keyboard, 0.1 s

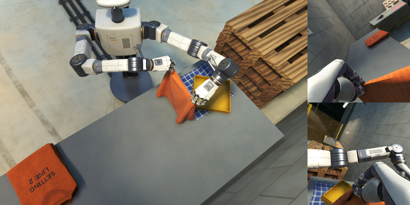R 107 864 606, 51 82 26, 84 -54 5, 0, tips 15 42 124, 22 49 125, 8 52 127, -13 47 122, -27 49 109. L 221 863 401, -23 97 -12, 71 25 66, 1, tips 15 -36 126, 22 -52 126, 4 -52 126, -13 -47 121, -27 -49 109. Base. Camera 2006, 2 91 40, 100 -2 0

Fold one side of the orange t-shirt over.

R> a8 f2 s5 L> a9 f2 s4 x1
